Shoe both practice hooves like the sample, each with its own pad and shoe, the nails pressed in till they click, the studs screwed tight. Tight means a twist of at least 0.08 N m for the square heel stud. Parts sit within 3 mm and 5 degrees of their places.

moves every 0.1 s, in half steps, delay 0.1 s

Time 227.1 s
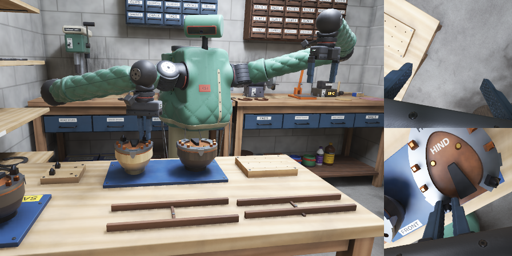C514 R461568474500600499404500527013e357536542 L624519513500600500590500543110e692483619

R501496504500530500500
hold
R501496504500502500500
hold
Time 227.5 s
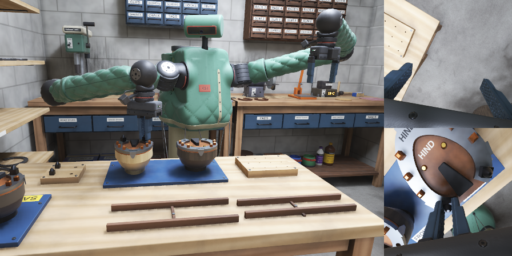C514 R461568474500600499408500540013e357537542 L624519513500600500590500543110e692483619

R501496504500504500500
R501496504500518500500
R503496503500532500500
R503496503500524500500
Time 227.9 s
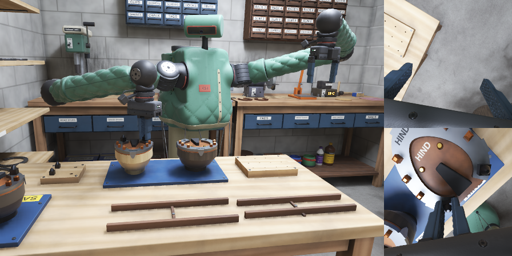C514 R461568474500600499414500552013e357537541 L624519513500600500590500543110e692483619

hold
R501496504
hold
R501496504500500500517
hold
